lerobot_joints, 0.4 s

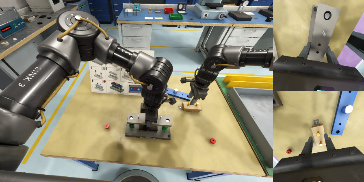R joints 102 31 -123 94 -63 9 61, 554 -283 92, 0 0 -100, 100 0 0, 37. L joints 102 -7 -107 106 -69 6 113, 395 -36 122, 0 0 -100, -100 0 0, 50. Torso joints 787. Base. Camera 129 5 630, 66 5 -75, 8 -100 0
{"right_j1.pos": 102.3, "right_j2.pos": 31.5, "right_j3.pos": -123.1, "right_j4.pos": 93.8, "right_j5.pos": -62.7, "right_j6.pos": 8.5, "right_j7.pos": 61.3, "right_grip.pos": 34, "left_j1.pos": 101.7, "left_j2.pos": -7.5, "left_j3.pos": -107.4, "left_j4.pos": 106.4, "left_j5.pos": -68.8, "left_j6.pos": 6.1, "left_j7.pos": 113.2, "left_grip.pos": 45, "t1.pos": 787.1, "forward.pos": 0.0, "left.pos": 0.0, "turn_left.pos": 0.0}

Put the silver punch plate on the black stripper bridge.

{"right_j1.pos": 102.4, "right_j2.pos": 31.6, "right_j3.pos": -123.0, "right_j4.pos": 94.2, "right_j5.pos": -62.8, "right_j6.pos": 8.4, "right_j7.pos": 61.5, "right_grip.pos": 34, "left_j1.pos": 98.7, "left_j2.pos": -8.2, "left_j3.pos": -110.2, "left_j4.pos": 105.0, "left_j5.pos": -67.2, "left_j6.pos": 3.1, "left_j7.pos": 112.3, "left_grip.pos": 36, "t1.pos": 786.8, "forward.pos": 0.0, "left.pos": 0.0, "turn_left.pos": 0.0}
